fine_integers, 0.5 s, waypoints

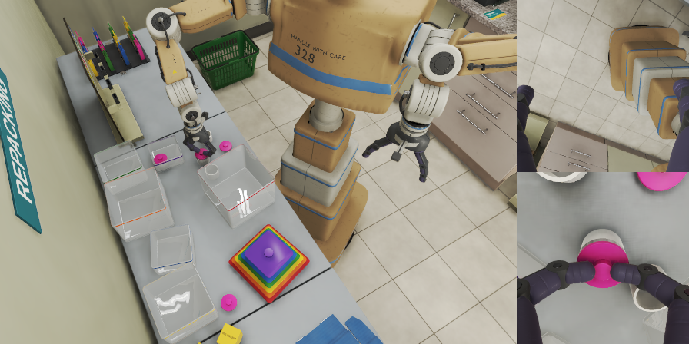R 368 -316 865, -1 0 -100, -15 99 0, 12, tips 0 -15 130, 0 14 131. L 300 298 1152, 0 0 -100, 0 -100 0, 126, tips 0 75 146, 0 -74 147. Base. Camera 914 304 1925, -46 -32 -83, -52 85 -4
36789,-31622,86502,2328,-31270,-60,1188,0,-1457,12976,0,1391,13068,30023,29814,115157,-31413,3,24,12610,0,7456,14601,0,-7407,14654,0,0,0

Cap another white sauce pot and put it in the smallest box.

36765,-31554,84311,2335,-31352,7,0,0,-782,12586,0,250,12471,29922,29900,115164,-31409,3,17,12610,0,7457,14601,0,-7407,14654,1,-1,-1
